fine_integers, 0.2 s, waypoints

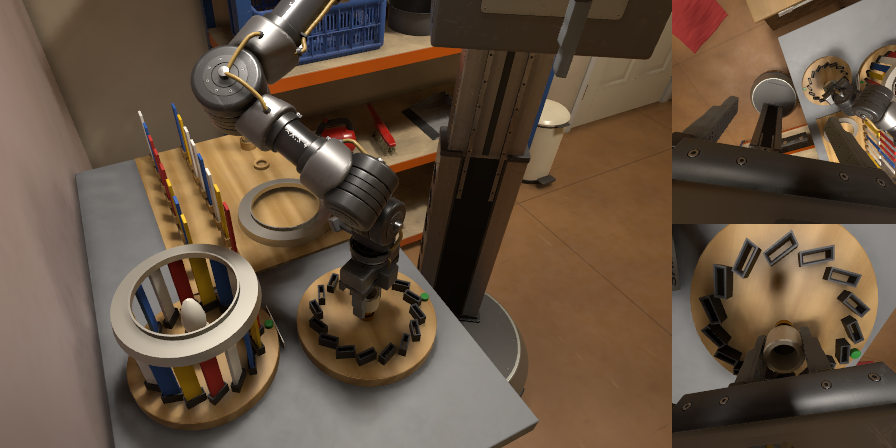R 413 -241 69, 0 0 -100, -88 48 0, 40. L 458 -1 546, 0 0 -100, 0 -100 0, 110. Base. Camera 954 -221 759, -72 -10 -68, -14 99 0
41305,-24079,6935,-15957,27060,-25,4023,45753,-85,54578,-31406,-18,4,11000,0,0,0

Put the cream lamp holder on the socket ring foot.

41311,-24060,6932,-9327,30002,-21,3182,45799,-108,54531,-31405,-21,-4,11000,14,0,-4
